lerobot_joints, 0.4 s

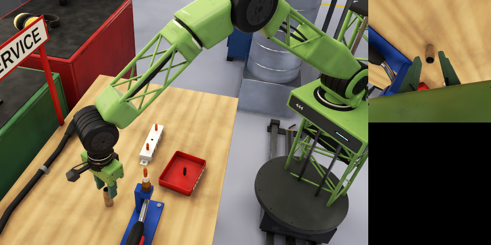R joints 3 52 76 0 52 158, 1024 -56 61, 0 0 -100, 32 -95 0, 40. Torso joints 631. Camera 1187 523 841, -44 -61 -66, -83 56 4
{"j1.pos": 3.3, "j2.pos": 52.1, "j3.pos": 75.7, "j4.pos": -0.2, "j5.pos": 52.0, "j6.pos": 158.4, "grip.pos": 38, "t1.pos": 631.0}

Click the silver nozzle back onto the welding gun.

{"j1.pos": 3.3, "j2.pos": 54.0, "j3.pos": 76.6, "j4.pos": -0.2, "j5.pos": 49.2, "j6.pos": 158.4, "grip.pos": 38, "t1.pos": 631.1}
